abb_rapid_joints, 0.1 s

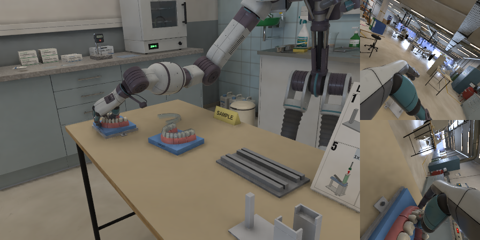R joints 39 30 -6 77 -15 -71 9, 743 -633 45, -20 -61 -77, 95 -32 2, 13, tips 21 33 153, 24 78 156, 9 54 84. L joints 39 33 0 124 45 -66 77, 714 221 463, 43 -81 -40, -89 -45 -5, 119, tips 21 13 152, 30 -130 154, 6 -130 154. Torso joints 527. Camera 1411 376 449, -71 -61 -34, -64 77 -6
T_ROB_R: MoveAbsJ [38.6,30.1,-5.8,77.5,-14.9,-70.8,8.5], vmax, fine, tool0;
T_ROB_R: g_MoveTo 12.7;
T_ROB_R: Set_thumb [21.1,33.0,153.1];
T_ROB_R: Set_index [24.2,77.7,155.6];
T_ROB_R: Set_middle [8.9,54.4,84.2];
T_ROB_L: MoveAbsJ [39.5,33.4,-0.2,123.8,45.3,-66.1,77.0], vmax, fine, tool0;
T_ROB_L: g_MoveTo 119.0;
T_ROB_L: Set_thumb [21.4,13.5,151.9];
T_ROB_L: Set_index [29.9,-129.6,153.6];
T_ROB_L: Set_middle [5.8,-130.1,154.5];
Set_torso [527.0];

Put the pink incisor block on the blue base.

T_ROB_R: MoveAbsJ [38.6,30.1,-5.8,77.6,-14.9,-70.9,8.5], vmax, fine, tool0;
T_ROB_R: g_MoveTo 14.9;
T_ROB_R: Set_thumb [22.1,30.9,153.0];
T_ROB_R: Set_index [23.5,80.2,155.5];
T_ROB_R: Set_middle [8.9,54.4,84.3];
